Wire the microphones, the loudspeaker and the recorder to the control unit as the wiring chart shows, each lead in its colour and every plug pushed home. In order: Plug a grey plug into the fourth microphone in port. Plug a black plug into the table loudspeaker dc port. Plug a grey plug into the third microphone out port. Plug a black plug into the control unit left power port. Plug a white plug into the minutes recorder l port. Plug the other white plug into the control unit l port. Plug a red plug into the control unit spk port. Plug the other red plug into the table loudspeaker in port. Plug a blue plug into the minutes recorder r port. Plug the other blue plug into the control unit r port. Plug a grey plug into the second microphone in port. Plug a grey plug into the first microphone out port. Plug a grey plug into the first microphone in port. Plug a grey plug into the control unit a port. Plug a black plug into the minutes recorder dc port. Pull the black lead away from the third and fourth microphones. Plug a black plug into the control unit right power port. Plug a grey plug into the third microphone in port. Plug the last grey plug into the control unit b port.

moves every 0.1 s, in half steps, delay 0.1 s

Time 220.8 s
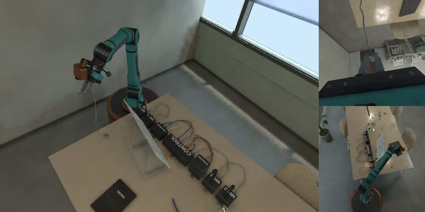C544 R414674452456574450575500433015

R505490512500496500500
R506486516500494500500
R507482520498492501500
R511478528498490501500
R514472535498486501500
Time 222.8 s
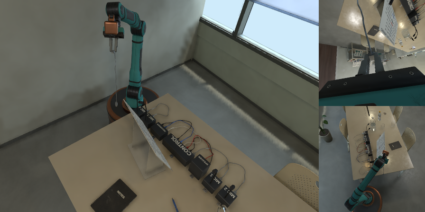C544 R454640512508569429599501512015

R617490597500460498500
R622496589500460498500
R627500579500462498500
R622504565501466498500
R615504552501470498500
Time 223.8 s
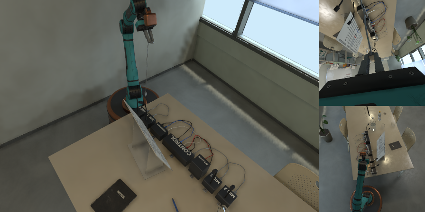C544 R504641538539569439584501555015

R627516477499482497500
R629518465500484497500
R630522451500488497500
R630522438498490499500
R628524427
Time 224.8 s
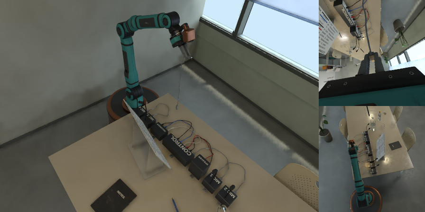C544 R561651512549568446574500567015

R613522414497498497500
R613522414
R612522413497498497500
R613522413497498497500
R611522412497498497500
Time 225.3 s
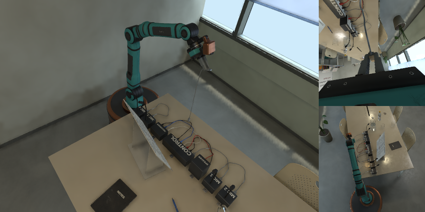C544 R590657489551567445573500568015

R610522411497498497500
R609522413
R605520418497498497500
R598518425
R592516430498498496500
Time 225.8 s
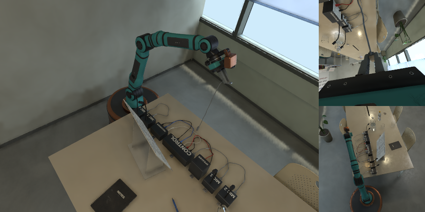C544 R613663470552566445572500569015

R579514437
R571512443
R560510452499498499500
R553508459
R542506465
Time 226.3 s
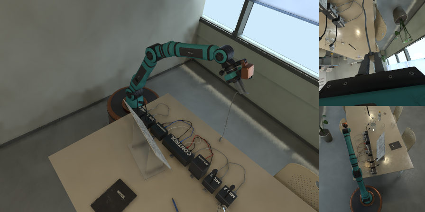C544 R632667455553565446571500570015

R534504474499500499500
R524502481
R514500489
R506498494499500499500
hold
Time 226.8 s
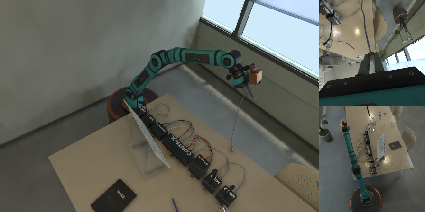C544 R638668451553565446571500570015

hold
hold
R497496503
hold
R494496503
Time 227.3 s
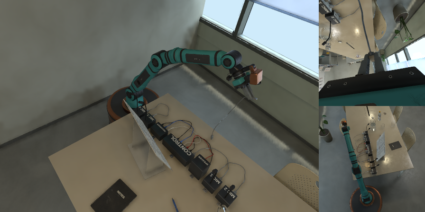C544 R638668451554564445571500570015

R493496501
hold
hold
hold
R494498506
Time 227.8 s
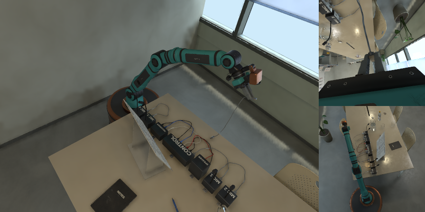C544 R638668451554564445571500570015

R473506530501500501500
R451518558
R424528588503500503500
R412536604504500504500
R406546607506500506500
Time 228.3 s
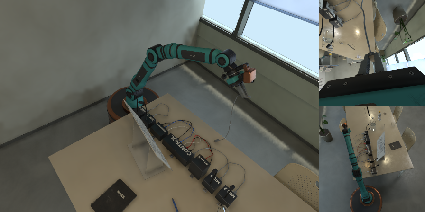C544 R629672461553565446572500570015

R406552607506502506500
R406562601506504506500
R408570597506504506500
R410578591506506506500
R411584589506508505500
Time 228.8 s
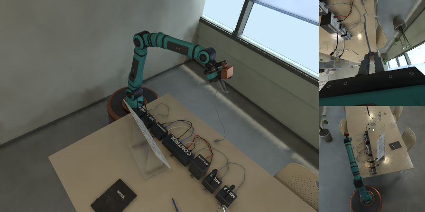C544 R608687485550569447573500568015

R410588583506512505500
R409590580506514505500
R409594574508518507500
R409596573508520506500
R407600567508526506500
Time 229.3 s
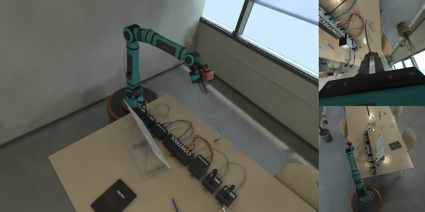C544 R587708503541573445580500560015

R405602562508532506500
R402604553508542506500
R401606546510550506500
R402604538511558505500
R407600532511564504500
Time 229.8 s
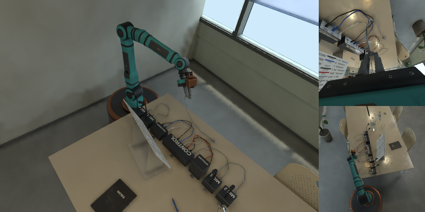C544 R563735516518578441596500528015

R412594524512566503500
R415590517512568502500
R419584510510568501500
R422578502508568500500
R426572494508568499500
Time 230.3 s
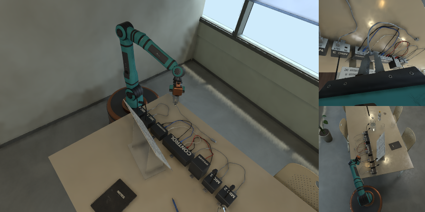C544 R544757520487583446597499476015

R431568486508568498500
R432564484508568497500
R433564482505566497500
R435564475505554497500
R437566469504540499500
